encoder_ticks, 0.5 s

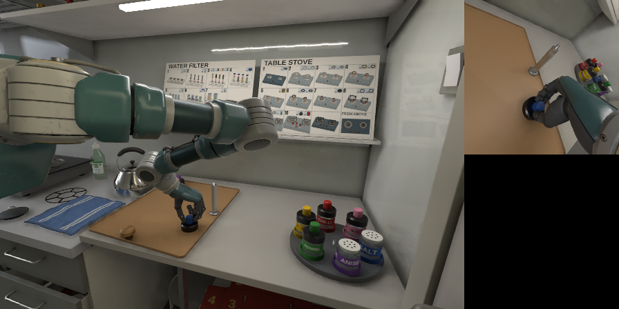R joints 80 44 -119 126 36 -94 139, 417 -167 902, 0 0 -100, 70 -71 0, 19, tips 15 27 125, 24 61 126, 6 62 125, -10 40 66, -21 39 59. Torso joints 785. Base. Camera -174 -502 1303, 92 29 -27, 31 -95 0
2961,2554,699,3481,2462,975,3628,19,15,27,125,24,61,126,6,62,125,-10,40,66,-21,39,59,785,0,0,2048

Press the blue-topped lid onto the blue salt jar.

2982,2569,712,3502,2486,961,3619,1,16,45,120,23,55,123,6,55,123,-10,40,61,-20,40,55,785,0,0,2048
